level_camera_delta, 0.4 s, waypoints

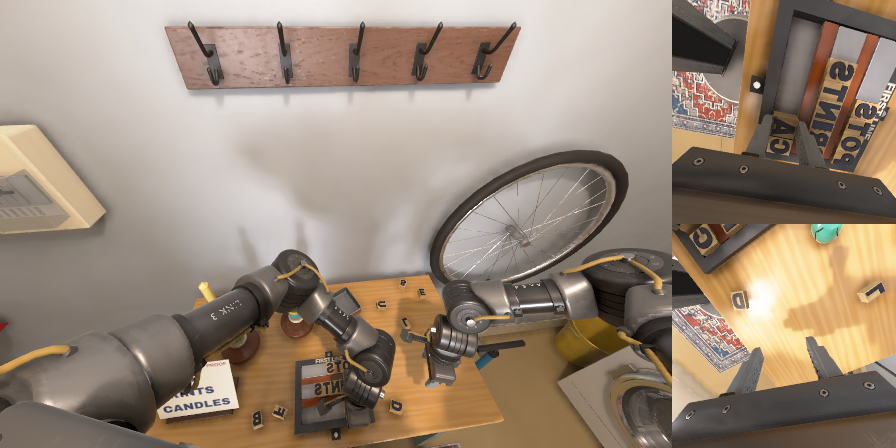R 251 705 217, 0 100 0, 16 0 99, 60. L 36 786 151, -11 99 -1, -12 0 99, 33. Base. Camera 827, 0 65 76, 100 0 0

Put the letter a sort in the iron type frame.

R500500500500500500500 L505507502499499500467 B500500500
